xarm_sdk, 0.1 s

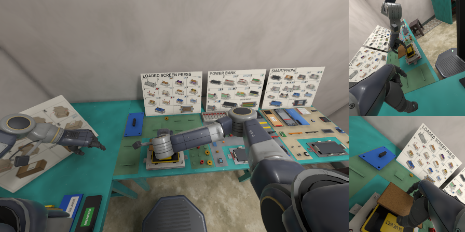R 414 31 97, 3 0 -100, 100 -2 3, 44, tips 15 6 124, 15 85 126, 7 45 63, -10 42 56, -22 42 51. L 363 341 169, 0 -1 -100, -17 99 -1, 51, tips 15 -2 124, 15 -92 126, 6 -44 74, -10 -40 66, -21 -39 59. Base. Camera 111 -5 666, 65 -6 -76, -8 -100 0
right.set_servo_cartesian([414.2, 31.4, 97.4, 178.3, -0.3, 89.0])
right.set_gripper_position(389)
right.move_thumb(15.2, 6.2, 124.4)
right.move_index(15.5, 85.3, 125.6)
right.move_middle(6.6, 45.0, 62.7)
right.move_ring(-10.0, 42.1, 56.0)
right.move_little(-21.9, 41.7, 50.8)
left.set_servo_cartesian([363.5, 341.0, 168.8, -179.6, 0.2, -170.1])
left.set_gripper_position(450)
left.move_thumb(15.2, -1.9, 124.3)
left.move_index(15.2, -91.9, 125.7)
left.move_middle(6.3, -43.5, 74.4)
left.move_ring(-9.9, -39.9, 65.7)
left.move_little(-21.0, -39.4, 59.2)
base.move(0.0, 0.0, 0.0)

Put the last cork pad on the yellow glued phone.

right.set_servo_cartesian([374.8, 24.6, 92.1, 178.9, -0.1, 90.0])
right.set_gripper_position(255)
right.move_thumb(16.1, 26.7, 122.7)
right.move_index(17.2, 65.4, 123.7)
right.move_middle(6.6, 45.0, 62.6)
right.move_ring(-10.1, 42.4, 55.8)
right.move_little(-21.5, 41.8, 50.5)
left.set_servo_cartesian([363.4, 341.0, 168.7, -179.6, 0.2, -170.1])
left.set_gripper_position(449)
left.move_thumb(14.9, -1.3, 124.3)
left.move_index(15.2, -91.8, 125.7)
left.move_middle(6.3, -43.6, 74.5)
left.move_ring(-9.9, -39.8, 65.3)
left.move_little(-21.6, -39.5, 58.6)
base.move(0.0, -0.1, 0.0)
